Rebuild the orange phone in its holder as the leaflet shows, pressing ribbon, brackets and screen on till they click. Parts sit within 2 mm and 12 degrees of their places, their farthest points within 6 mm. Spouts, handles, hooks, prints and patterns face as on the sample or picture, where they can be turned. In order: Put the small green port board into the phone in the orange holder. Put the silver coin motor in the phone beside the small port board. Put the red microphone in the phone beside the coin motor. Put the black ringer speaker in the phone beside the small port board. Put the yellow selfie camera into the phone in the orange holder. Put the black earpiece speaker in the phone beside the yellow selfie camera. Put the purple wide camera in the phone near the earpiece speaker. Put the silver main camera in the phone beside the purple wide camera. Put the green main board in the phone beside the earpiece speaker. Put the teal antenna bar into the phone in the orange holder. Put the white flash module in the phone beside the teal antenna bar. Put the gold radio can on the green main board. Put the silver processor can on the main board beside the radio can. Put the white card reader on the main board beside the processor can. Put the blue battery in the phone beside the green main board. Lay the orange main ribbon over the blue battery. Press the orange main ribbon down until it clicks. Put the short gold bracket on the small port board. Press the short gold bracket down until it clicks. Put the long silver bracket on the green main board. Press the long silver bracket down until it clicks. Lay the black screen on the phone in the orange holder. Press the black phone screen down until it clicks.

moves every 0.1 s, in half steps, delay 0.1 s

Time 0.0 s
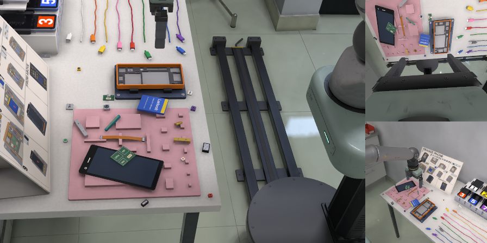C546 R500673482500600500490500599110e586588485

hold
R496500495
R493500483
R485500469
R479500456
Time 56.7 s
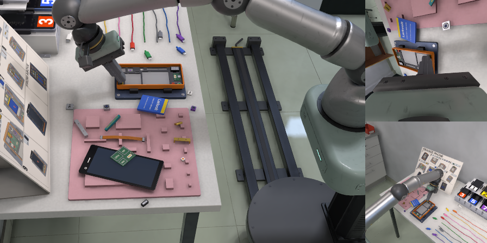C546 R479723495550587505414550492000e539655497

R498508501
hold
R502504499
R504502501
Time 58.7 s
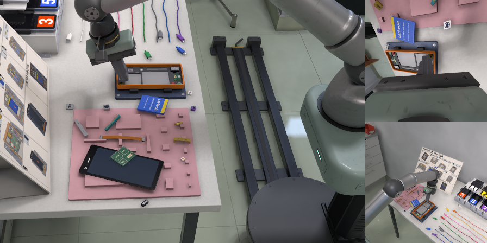C546 R480723495528596503404528491000e549637501

R494502500496500535500
R496500499497500532500
R496500499499500519500
R498500501
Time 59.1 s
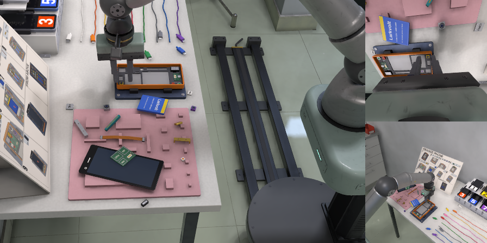C546 R479723495503600500401503490025e559626503

hold
hold
hold
hold
R499496502
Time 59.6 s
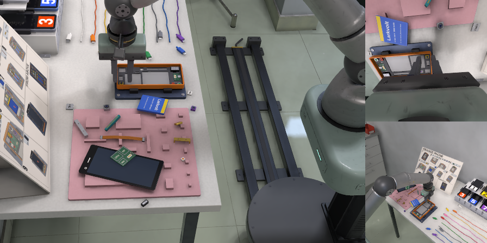C546 R479723495500600500400500490025e560625503

R495492506
R493496506
R495504506
hold
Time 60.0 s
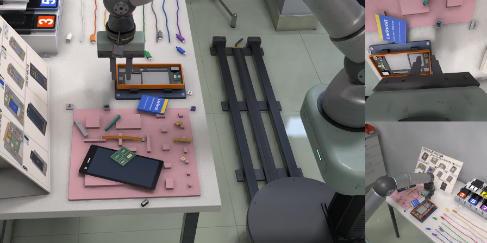C546 R478723496500600500400500490025e559625504

hold
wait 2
R500502500
R500504500
R500508500
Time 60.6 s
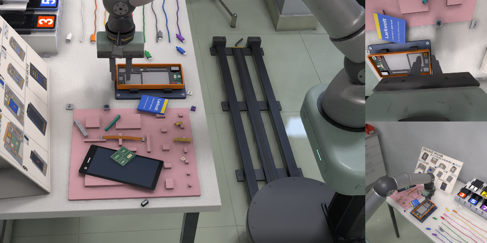C546 R478723496500600500400500490025e559625504

R500512500
R498514501
R492512500
R487510498
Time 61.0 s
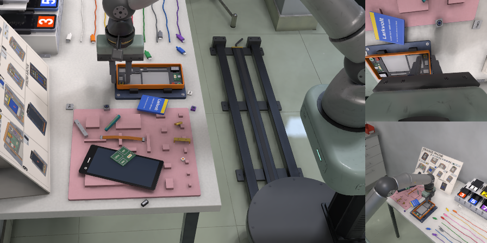C546 R477726496500600500400500490025e558626504

R489506499
hold
R504498501498500501500
R509496502
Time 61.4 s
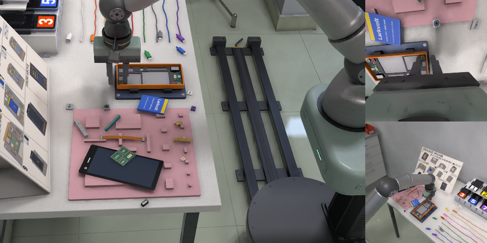C546 R476727496500600500400500490025e557628504

hold
R502498499
hold
hold
R499486498
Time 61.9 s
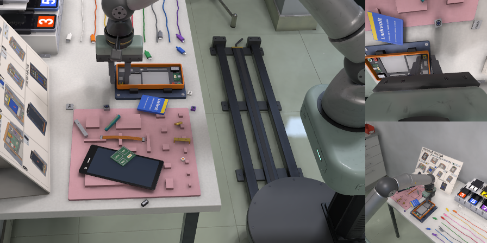C546 R477726496500600500400500490025e558627504

R502474491500502500500
R509472466500510500500
R514480442500518500495
R518486420502526499500
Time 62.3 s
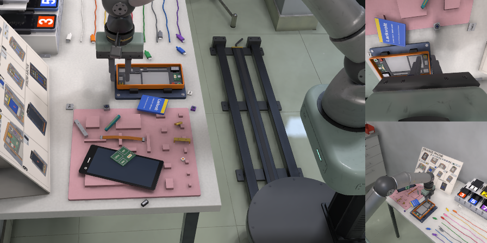C546 R478722493500600499400500494025e559625502

R524494405502532499500
R524498399500534500500
R525500401500534500500
R524500399500534500500
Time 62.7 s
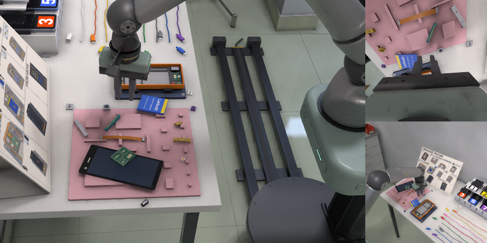C546 R483720473500600500401500517020e562621492

R526500396500534500500
R524502397500536500500
R524500397498536501500
R524500399498534501500
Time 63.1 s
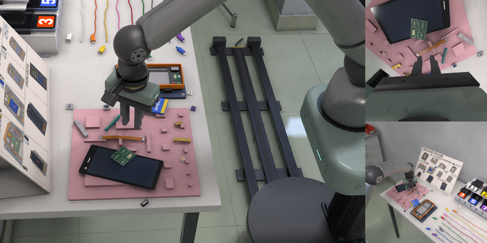C546 R488720450500600500409500543020e563620479

R524500399500534500500
R524502397499534498500
R524500399500534500500
R522504404500532500500
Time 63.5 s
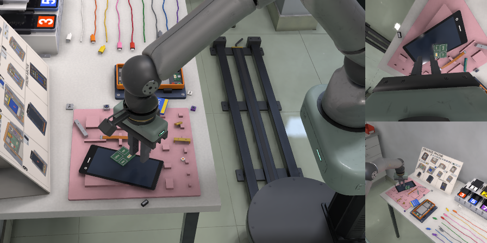C546 R494720427500600500424500565020e565622467

R522510412500530500500
R516526433500526500500
R512534455500520500500
R504534478500512500500
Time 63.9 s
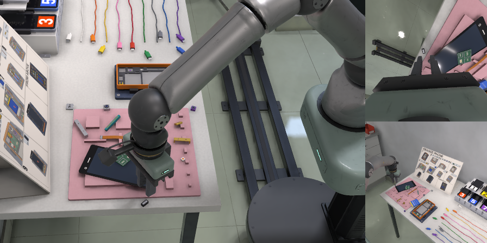C546 R498723408500600500441500581020e565626456

R503524491498512501500
R501512498498536501500
R500504500500564500500
R500500500500584500500
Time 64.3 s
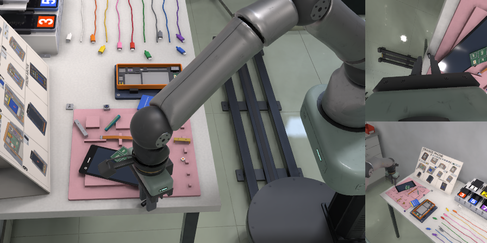C546 R499728405500600500456500590020e565628452

R498500501500598500500
R500498500500604500500
R500500500500602500500
R500500500500586500500
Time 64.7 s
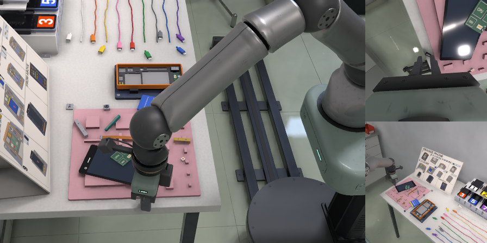C546 R499728405500600500526500596020e568628447

R500500500500566500500
R500500500500536500500
R500500500500512500500
hold
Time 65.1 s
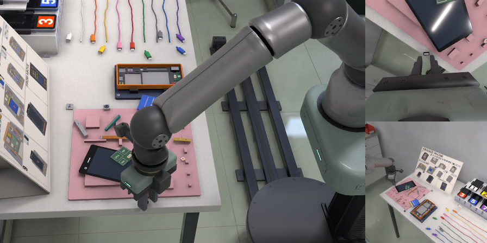C546 R499728405500600500569500572020e570628444

hold
hold
R501506502
R501512504500502500500
R501512502
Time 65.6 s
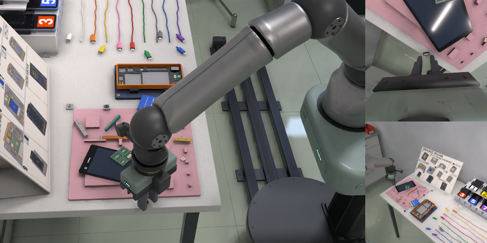C546 R499729405500600500570500571020e570628444

R500508500
R500506500
R500506500
hold
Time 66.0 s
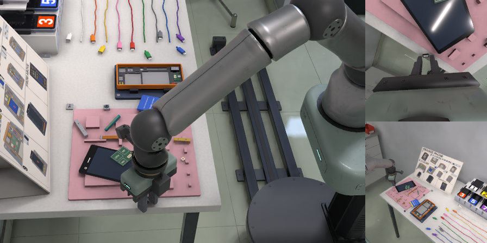C546 R499731406500600500571500571020e569629443

hold
R500500500500500500494
hold
hold
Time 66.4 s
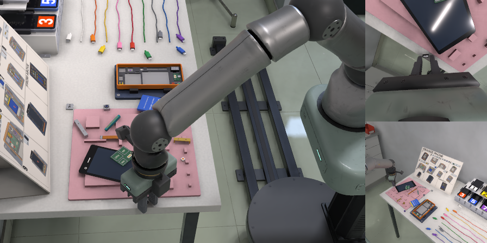C546 R499731406500600500571500571016e569629443

hold
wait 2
R500488500
R499474502500498500500
R497458511500494500500
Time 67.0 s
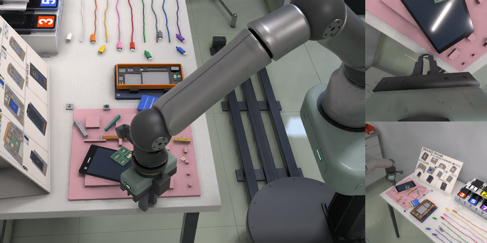C546 R499729406500600500571500571016e570629443

R495448526500488500500
R489456553498482501500
R484472580496478501500
R482488593498476499500
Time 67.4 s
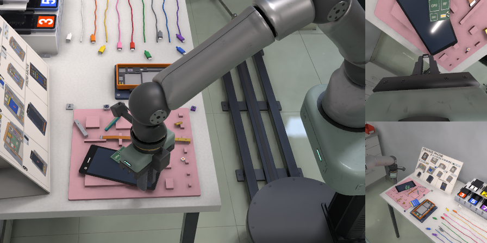C546 R497720415500600499562501578016e571624449

R480496596498474499500
R480502596498474501500
R481500597496476501500
R481500597496476501500
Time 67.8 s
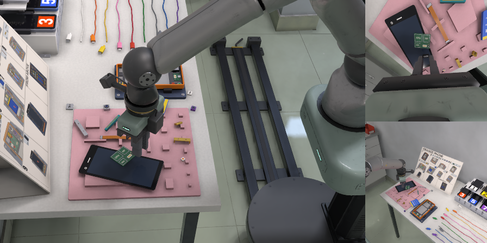C546 R493719436500600497546503589016e570619461

R479500598498474501500
R481500597498474501500
R481500597496476501500
R481500597496476501500
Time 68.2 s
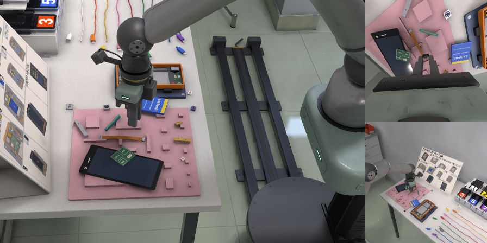C546 R488719458500600494528506596016e567618473

R480500596498474501500
R480500596498474501500
R480502596499476502500
R482508593497478503500
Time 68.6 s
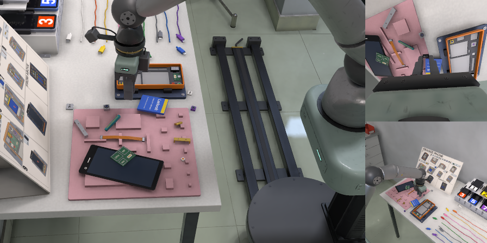C546 R484719480501600492508508599016e564619484

R483510582496478501500
R485512569498482501500
R489512553501488502500
R492510538501492502500
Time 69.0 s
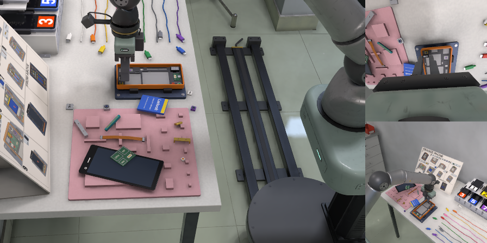C546 R480721497501599490493510599016e561622494

R497508524
R499504511
R499500502500500500500
hold
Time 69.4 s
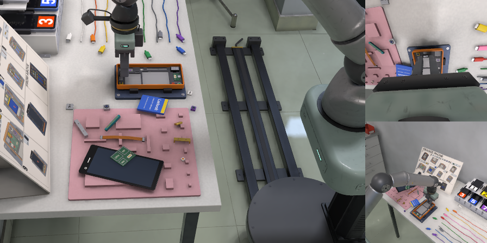C546 R480723501501599490491510599016e560624497

hold
R499508498
R499516498
R500516500
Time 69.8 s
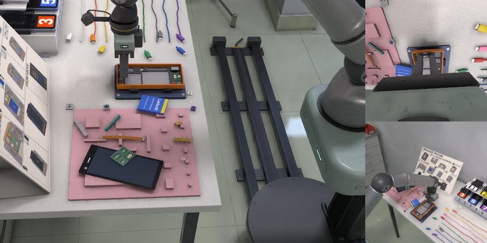C546 R479724501501599490491510599016e559624497

R500510500
R500508500
R500506500
hold
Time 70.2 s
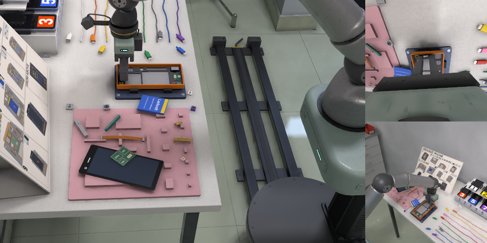C546 R479726501501599490491510599016e558625497

R500502500
hold
hold
R500500500500500500503
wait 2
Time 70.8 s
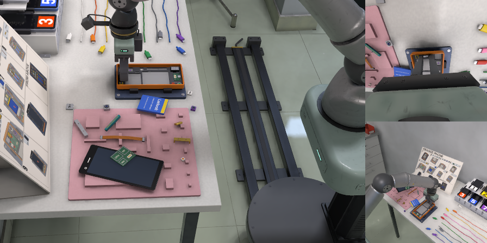C546 R479726501501599490491510599017e558625497

hold
hold
hold
R500490500
R504478499500502500500
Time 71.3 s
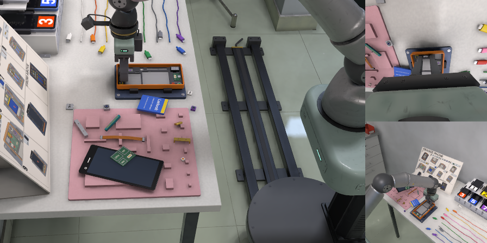C546 R480726501501599490491510599019e558625497

R522470491500506500500
R544470481502510499500
R564478471504514499500
R579492464506516498500
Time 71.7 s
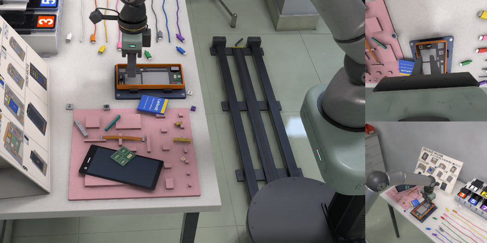C546 R486720498500600491497509600019e564620495

R587498462506518498500
R590498459506518498500
R588500459506518498500
R588502459504520499500
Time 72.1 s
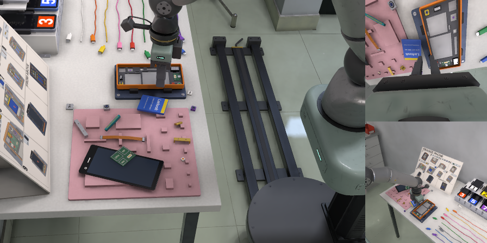C546 R506719489500600495510505599019e577609489

R583506463504518499500
R574514468506516498500
R553528476504514499500
R533536484502510499500
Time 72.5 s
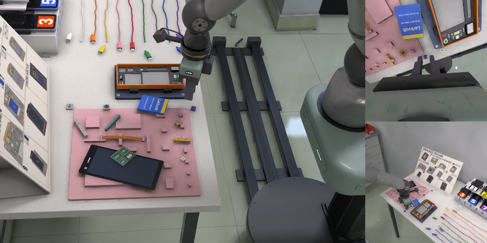C546 R523722482500600499524501597019e590603485

R517532493502506499500
R506524498
R500512500
hold
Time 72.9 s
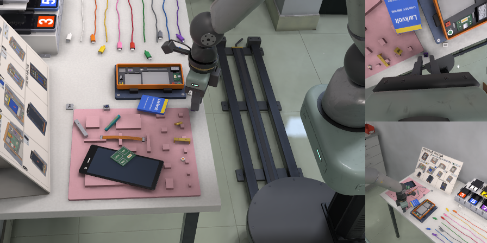C546 R526728480500600500528500596019e589603483

hold
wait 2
R500506500
R500510500
R500510500
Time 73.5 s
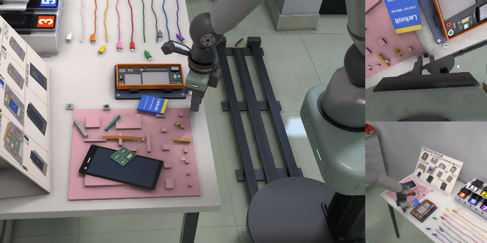C546 R526729480500600500527500596019e588604483

R500508500
R500508500
R500506500
hold
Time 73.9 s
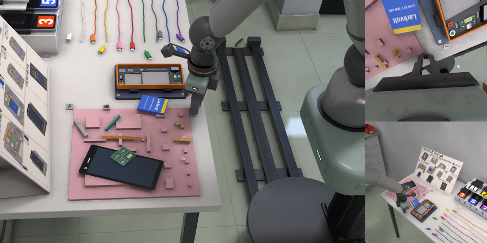C546 R526731480500600500527500596019e586604483

hold
R500500500500500500491
hold
hold
hold
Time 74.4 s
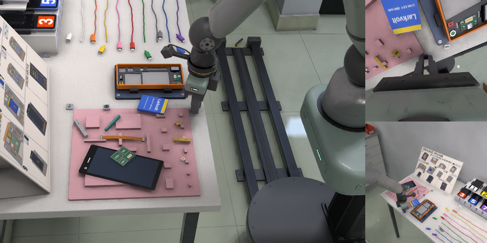C546 R526731480500600500527500596012e586605483

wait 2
R500486500500502500500
R498472501500506500500
R492458507500518500500
R481454512500530500500
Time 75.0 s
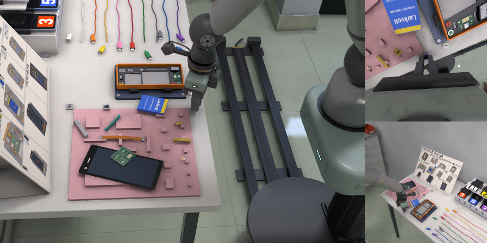C546 R526728480500600500530500596012e588604483

R466460520500536500500
R458474527500538500500
R451488533500538500500
R450496534500538500500
